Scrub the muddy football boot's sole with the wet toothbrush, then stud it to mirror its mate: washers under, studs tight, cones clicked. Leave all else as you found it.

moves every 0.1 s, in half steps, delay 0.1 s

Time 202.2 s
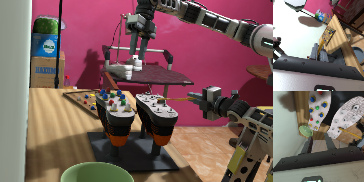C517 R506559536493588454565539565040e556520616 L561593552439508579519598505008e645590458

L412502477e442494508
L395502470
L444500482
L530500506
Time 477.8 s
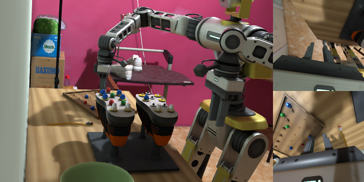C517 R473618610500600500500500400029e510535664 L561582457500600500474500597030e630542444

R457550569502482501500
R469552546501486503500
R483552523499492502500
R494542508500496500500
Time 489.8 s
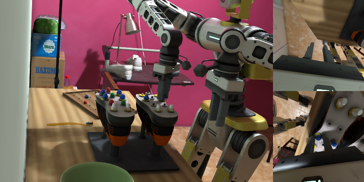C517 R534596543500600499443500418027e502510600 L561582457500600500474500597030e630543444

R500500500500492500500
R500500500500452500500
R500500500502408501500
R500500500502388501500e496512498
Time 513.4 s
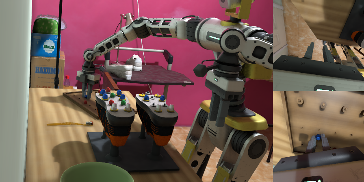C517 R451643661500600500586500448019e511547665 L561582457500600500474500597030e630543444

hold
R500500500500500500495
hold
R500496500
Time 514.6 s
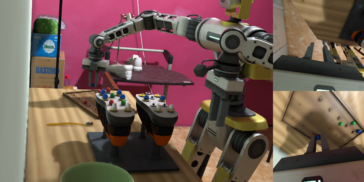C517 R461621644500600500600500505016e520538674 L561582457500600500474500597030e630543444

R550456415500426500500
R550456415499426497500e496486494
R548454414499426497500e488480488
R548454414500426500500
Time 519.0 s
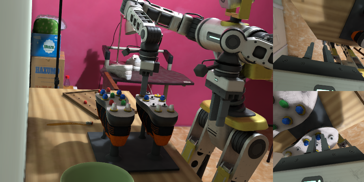C517 R516596550500600500514500599016e496522617 L561582457500600500474500597030e630543444

R498504499500608500500e502490496
R497504501500610500500
R497504501500610500500
R497504501500610500500e503490497
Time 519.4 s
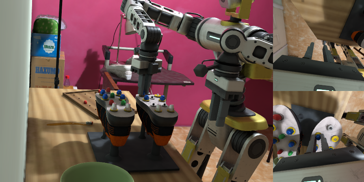C517 R516596550500600500582500557016e496520616 L561582457500600500474500597030e630543444

R497504501500608500500
R497504501500608500500
R497504501500610500500
R499504502500610500500e504486495
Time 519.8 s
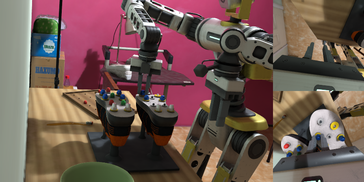C517 R516596550500600500598500480016e497518616 L561582457500600500474500597030e630543444

R499504502500610500500
R498504504500608500500
R499504502500608500500
R499504502500610500500e505484493
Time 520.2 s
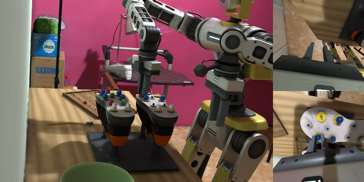C517 R515596550500600500552500415016e497516616 L561582457500600500474500597030e630543444

R501504503500610500500
R501504503501608498500
R501504503501608498500e507484494
R501504503500608500500
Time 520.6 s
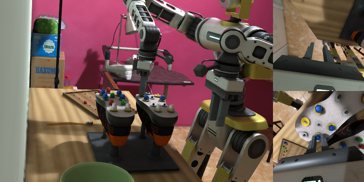C517 R515596551500600500473500404016e498513615 L561582457500600500474500597030e630543444

R501504503500602500500
R502504501501564498500
hold
R500504500500504500500
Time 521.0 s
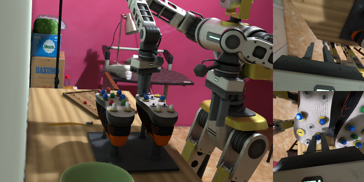C517 R515596551500600500424500435016e500509614 L561582457500600500474500597030e630543444

hold
hold
R500500500
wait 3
R500500500500500500511
hold
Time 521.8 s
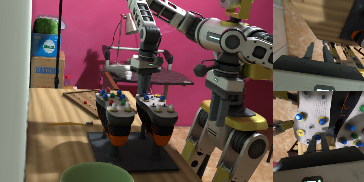C517 R515596551500600500424500435016e500509614 L561582457500600500474500597030e630543444

hold
hold
R500500500500496500500
R500502500500460500500
R500504500501416498500
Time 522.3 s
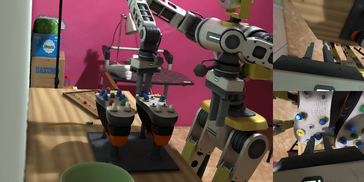C517 R515596551500600500425500434027e500509614 L561582457500600500474500597030e630543444

R500504500501392498500
R499500497500386500500
R499500497499386502500e496512500
R501500498499386502500
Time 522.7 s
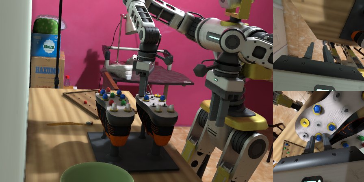C517 R515596551501600500489500401027e498514615 L561582457500600500474500597030e630543444

R502500501500384500500
R500500500500384500500
R501500498500386500500e497510501
R501500498500386500500
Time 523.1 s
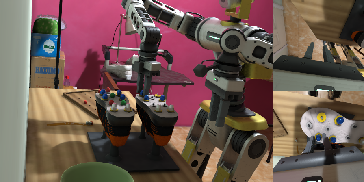C517 R515596551500600500569500428027e497517616 L561582457500600500474500597030e630543444

R502500501500384500500
R502500501500384500500
R500500500500386500500e498506504
R500500500500386500500
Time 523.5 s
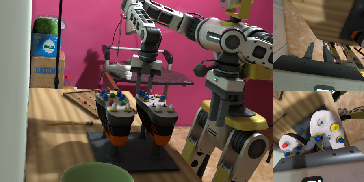C517 R516596550500600500600500507027e496519616 L561582457500600500474500597030e630543444

R500500500500386500500
R499500502500386500500
R500500500500384500500e498504504
R500500500500384500500
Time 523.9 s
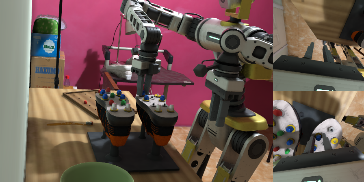C517 R516596550500600500560501580027e496522617 L561582457500600500474500597030e630543444

R500500500500386500500
R499500502500386500500
R500500500500386500500
R500500500500386500500e499504502
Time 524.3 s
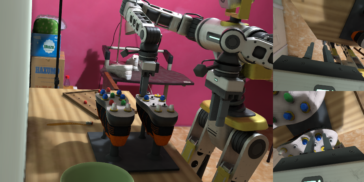C517 R516596551500600499477501597027e495524618 L561582457500600500474500597030e630543444

R500500500500384500500
R500500500500388500500
R500500500500424500500
hold
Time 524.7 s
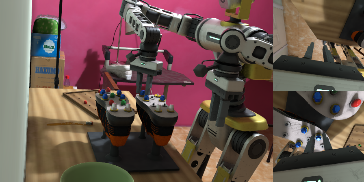C517 R516596551501600500416501554027e495525618 L561582457500600500474500597030e630543444

hold
R500500500502500501500
hold
R500500500500500500473
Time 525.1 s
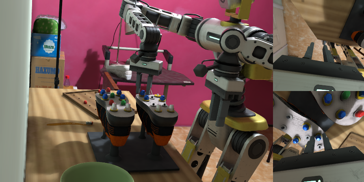C517 R516596551500600500406500533027e495526618 L561582457500600500474500597030e630543444

hold
hold
hold
R500500500500504500500
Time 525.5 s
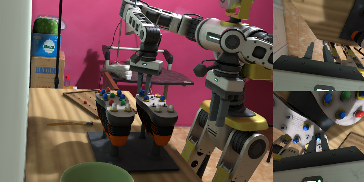C517 R516596551500600500406500533016e495526618 L561582457500600500474500597030e630543444

R500500500500540500500e501492498
R500500500500584500500
R500500500500608500500
R500500500500614500500e503490499
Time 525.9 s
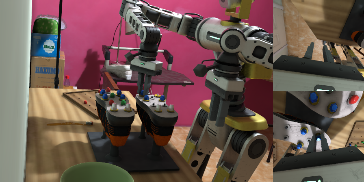C517 R516596551500600500428500569016e495525618 L561582457500600500474500597030e630543444

R500500500500614500500
R500500500500614500500
R500500500500616500500
R500500500500616500500e503488493
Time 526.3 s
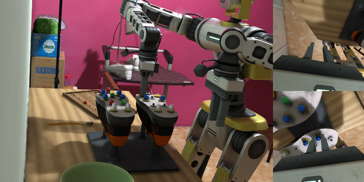C517 R516596551500600500495500600016e496523618 L561582457500600500474500597030e630543444

R500500500500614500500
R500500500500614500500
R500500500500616500500e504488495
R500500500500616500500
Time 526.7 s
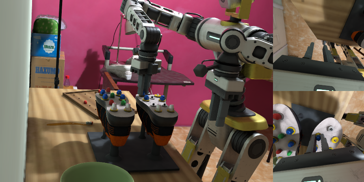C517 R516596550500600500580500559016e496521617 L561582457500600500474500597030e630543444

R500500500500614500500
R500500500500614500500
R500500500501616498500e504484495
R500500500501616498500
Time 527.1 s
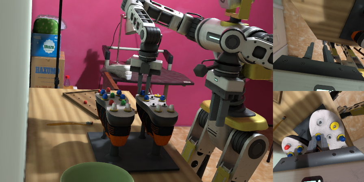C517 R516596550500600500597500476016e497519616 L561582457500600500474500597030e630543444

R500500500500614500500
R500500500500614500500
R500502500500614500500
R500502500500616500500e506484492
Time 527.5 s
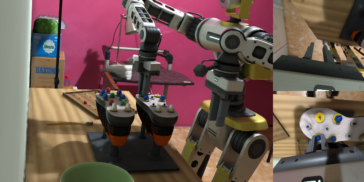C517 R516596551500600500545500410016e497516616 L561582457500600500474500597030e630543444

R500502500500616500500
R500502500500614500500
R500502500500614500500
R500502500500612500500e508480491
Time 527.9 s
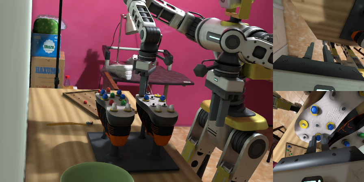C517 R516596551500600500460500408016e499512615 L561582457500600500474500597030e630543444

R500502500500576500500
R500502500500530500500
hold
hold
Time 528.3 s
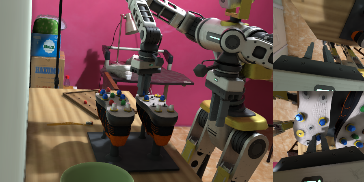C517 R516596551500600500424500435016e500509613 L561582457500600500474500597030e630543444

R500502500500498500511
hold
hold
hold
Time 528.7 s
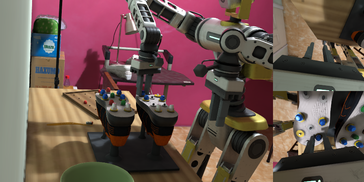C517 R516597551500600500424500435027e500510613 L561582457500600500474500597030e630543444

R500498500501482498500
R500498500501438498500
R500500500500400500500
R500500500500386500500
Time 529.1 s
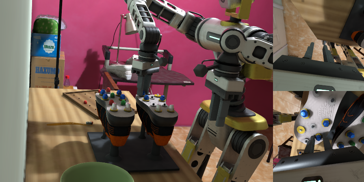C517 R516596551501600500448500415027e499511614 L561582457500600500474500597030e630543444

R500500500500386500500e496510505
R500498500500386500500
R500500500500386500500
R500500500500386500500
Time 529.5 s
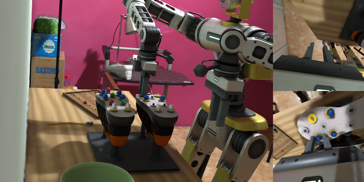C517 R516596551500600501532501405027e498514615 L561582457500600500474500597030e630543444

R498500499499384502500
R500500500500384500500e497510501
R500500500500386500500
R500500500500386500500
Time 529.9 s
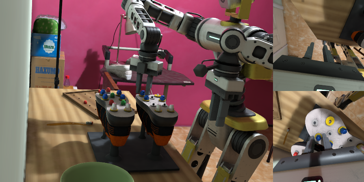C517 R516596551500600501593501463027e497517616 L561582457500600500474500597030e630543444

R500500500500384500500
R500498500500384500500e498506504
R500500500500386500500
R500500500500386500500
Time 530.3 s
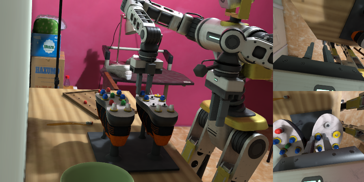C517 R516596551499600500588501548027e496520617 L561582457500600500474500597030e630543444

R500500500500386500500
R500500500500386500500e498506504
R500500500500384500500
R500498500500384500500
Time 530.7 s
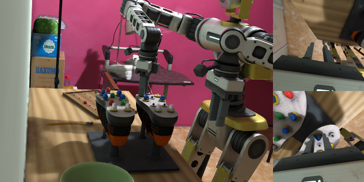C517 R516596551499600499520501598027e496522617 L561582457500600500474500597030e630543444

R500500500500386500500
R500500500500386500500e499502502
R500500500500386500500
R500500500502386501500
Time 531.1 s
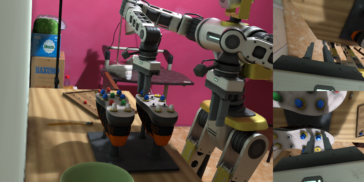C517 R516596551500600499438501578027e495524618 L561582457500600500474500597030e630543444

R500500500502402501500
R500500500500446500500
R500500500
hold
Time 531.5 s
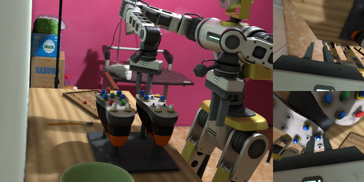C517 R516596551500600500406500533027e495525618 L561582457500600500474500597030e630543444

hold
R500500500500500500473
hold
hold
hold
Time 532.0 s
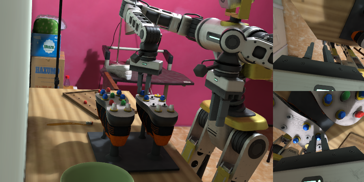C517 R516596550500600500406500533016e495525618 L561582457500600500474500597030e630543444

R500500500500520500500
R500500500500564500500e502492496
R500500500500600500500
R500500500500612500500
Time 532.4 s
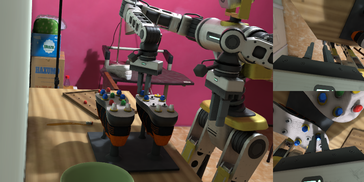C517 R516596550500600500415500553016e495525618 L561582457500600500474500597030e630543444

R500500500500614500500e503488499
R500500500500614500500
R500500500500614500500
R500500500500616500500
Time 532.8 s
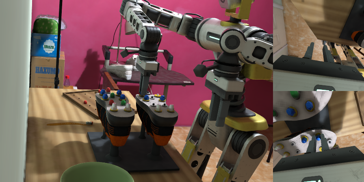C517 R516596551500600500484500599016e496523618 L561582457500600500474500597030e630543444

R500500500500616500500e502490496
R500500500500614500500
R500500500500614500500e503486497
R500500500500616500500
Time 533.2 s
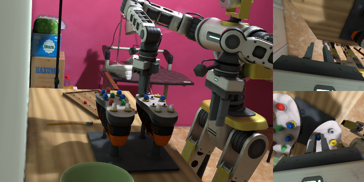C517 R516596551500600500566500575016e496521617 L561582457500600500474500597030e630543444

R500500500500616500500
R500500500500614500500e503486497
R500500500500614500500
R500500500500616500500
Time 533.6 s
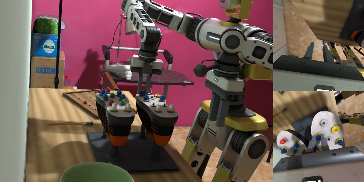C517 R516596551500600500600500498016e497518616 L561582457500600500474500597030e630543444

R500500500500616500500
R500500500500614500500e504484495
R500500500500614500500
R500500500500614500500
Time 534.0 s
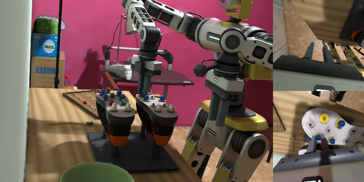C517 R516596551500600500563500422016e497516616 L561582457500600500474500597030e630543444

R500500500500616500500
R500500500500616500500e508480492
R500500500500614500500
R500500500500614500500
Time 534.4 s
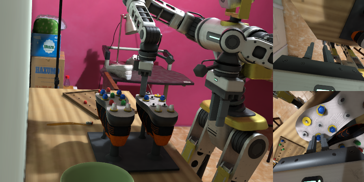C517 R516596551500600500480500402016e499512615 L561582457500600500474500597030e630543444

R500500500500596500500
R500500500500552500500
R500500500500516500500
hold
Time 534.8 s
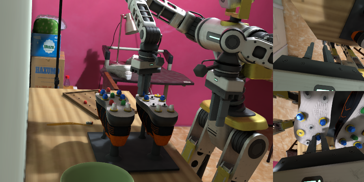C517 R516596550500600500425500434016e500510614 L561582457500600500474500597030e630543444

hold
R500500500500500500511
hold
hold
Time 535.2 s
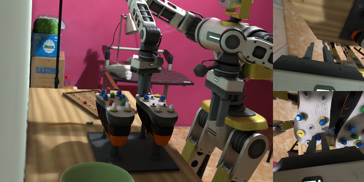C517 R516596550500600500424500435027e500510614 L561582457500600500474500597030e630543444

hold
R500500500500482500500
R500500500500440500500
R500500500502404501500
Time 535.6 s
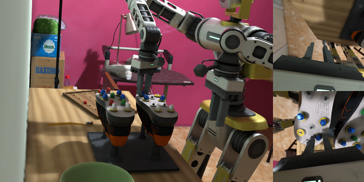C517 R516596551500600500432500427027e500510614 L561582457500600500474500597030e630543444

R500500500500392500500e497510503
R500500500500390500500
R500500500500390500500
R500500500500390500500
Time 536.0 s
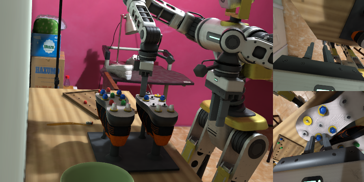C517 R516596550500600500507500400027e498513614 L561582457500600500474500597030e630543444

R500500500500390500500
R500500500500390500500e496510505
R500502500500390500500
R500500500498390499500
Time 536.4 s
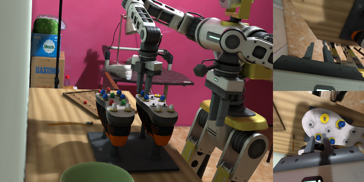C517 R516596551500600500578500438027e497516616 L561582457500600500474500597030e630543444

R500500500498390499500
R500500500500390500500e498506506
R500500500500390500500
R500500500500390500500
